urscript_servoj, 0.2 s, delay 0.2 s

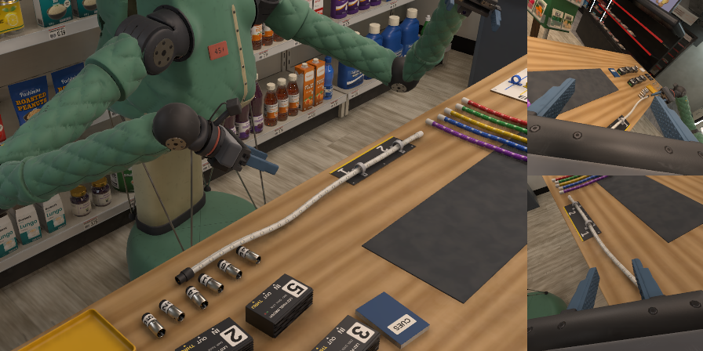R joints -5 71 26 123 -70 65 -35, 615 -454 134, 49 69 -54, 85 -53 10, 49. L joints 53 31 -15 111 -91 67 9, 787 144 308, 40 -90 -16, -82 -43 37, 110. Torso joints 444. Camera 1272 -1365 828, -49 68 -54, 81 59 0
servoj([-0.0942, 1.2391, 0.4517, 2.1465, -1.2251, 1.1342, -0.6049]) # right
rq_move(142) # right
servoj([0.9254, 0.5488, -0.2641, 1.9390, -1.5938, 1.1723, 0.1586]) # left
rq_move(0) # left
set_torso([0.444])

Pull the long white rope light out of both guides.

servoj([0.0795, 1.3961, 0.1537, 2.1166, -1.1400, 1.0557, -0.6662]) # right
rq_move(149) # right
servoj([0.9220, 0.5494, -0.2634, 1.9414, -1.5941, 1.1710, 0.1575]) # left
set_torso([0.446])
